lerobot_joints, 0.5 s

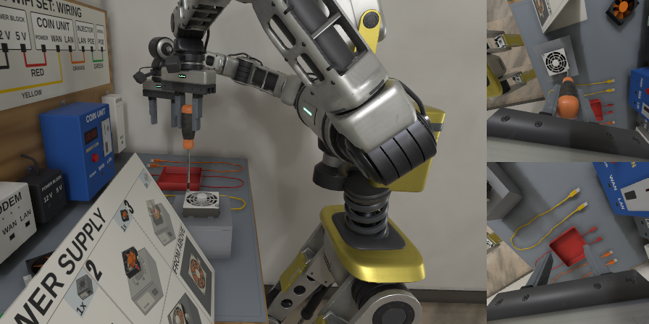R joints 104 54 -91 90 -82 100 -33, 475 -296 233, 0 0 -100, 94 -34 0, 59. L joints 139 -2 -116 87 -37 74 134, 366 -64 285, -1 -1 -100, 91 -42 0, 29. Torso joints 388. Base. Camera 263 622 447, -4 -94 -34, -100 2 6
{"right_j1.pos": 103.8, "right_j2.pos": 53.6, "right_j3.pos": -90.8, "right_j4.pos": 89.9, "right_j5.pos": -81.7, "right_j6.pos": 100.4, "right_j7.pos": -33.0, "right_grip.pos": 54, "left_j1.pos": 138.5, "left_j2.pos": -1.8, "left_j3.pos": -116.4, "left_j4.pos": 87.1, "left_j5.pos": -36.9, "left_j6.pos": 73.7, "left_j7.pos": 134.0, "left_grip.pos": 26, "t1.pos": 388.2, "forward.pos": 0.0, "left.pos": 0.0, "turn_left.pos": 0.0}

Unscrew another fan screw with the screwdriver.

{"right_j1.pos": 103.9, "right_j2.pos": 53.5, "right_j3.pos": -90.7, "right_j4.pos": 89.8, "right_j5.pos": -81.7, "right_j6.pos": 100.5, "right_j7.pos": -33.0, "right_grip.pos": 54, "left_j1.pos": 132.7, "left_j2.pos": 4.1, "left_j3.pos": -106.1, "left_j4.pos": 90.8, "left_j5.pos": -46.4, "left_j6.pos": 80.4, "left_j7.pos": 88.3, "left_grip.pos": 0, "t1.pos": 387.8, "forward.pos": 0.0, "left.pos": 0.0, "turn_left.pos": 0.0}
